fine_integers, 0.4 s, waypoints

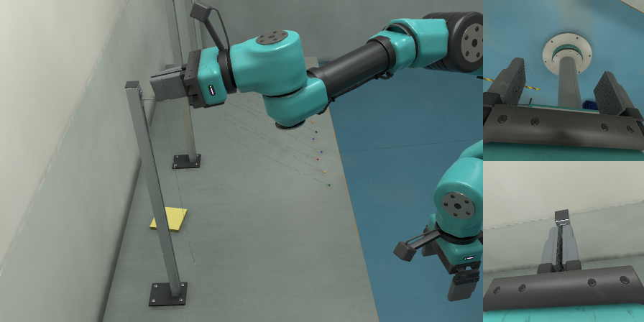R 961 -49 525, 97 -17 -18, -17 -98 -1, 4. L 512 138 181, 0 0 -100, 0 -100 0, 94. Camera 930 704 942, -9 -78 -62, -98 16 -6
96133,-4888,52534,23267,-2132,19426,372,51178,13841,18068,31404,-5,-8,9400

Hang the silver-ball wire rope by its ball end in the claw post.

96107,-4889,52511,23270,-2132,19424,1572,51181,13841,18066,31404,-5,-9,9400
